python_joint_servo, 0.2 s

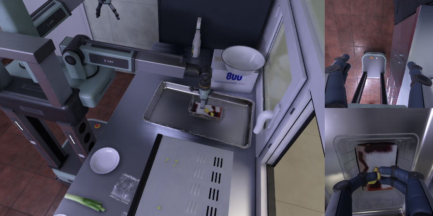R joints 83 84 225 3 -79 -84, 142 -825 852, 7 -7 -100, 100 0 7, 1, tips 0 -10 130, 12 8 130, -12 8 130. L joints -26 107 166 0 -108 116, 553 -75 1099, 0 0 -100, 0 -100 0, 126, tips 0 75 145, 12 -74 147, -12 -74 147. Torso joints 658. Camera -733 -853 1776, 64 20 -74, 28 -96 -2
right.servo_j([1.452, 1.460, 0.225, 0.058, -1.383, -1.460])
right.gripper.move(0.001)
right.move_thumb(0.000, -0.010, 0.130)
right.move_index(0.012, 0.008, 0.130)
right.move_middle(-0.012, 0.008, 0.130)
left.servo_j([-0.451, 1.876, 0.166, -0.001, -1.876, 2.021])
left.gripper.move(0.126)
left.move_thumb(0.000, 0.075, 0.145)
left.move_index(0.012, -0.074, 0.147)
left.move_middle(-0.012, -0.074, 0.147)
torso.move(0.658)

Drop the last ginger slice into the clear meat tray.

right.servo_j([1.452, 1.458, 0.225, 0.058, -1.379, -1.460])
right.gripper.move(0.000)
right.move_thumb(0.000, -0.009, 0.129)
right.move_index(0.012, 0.007, 0.130)
right.move_middle(-0.012, 0.007, 0.130)
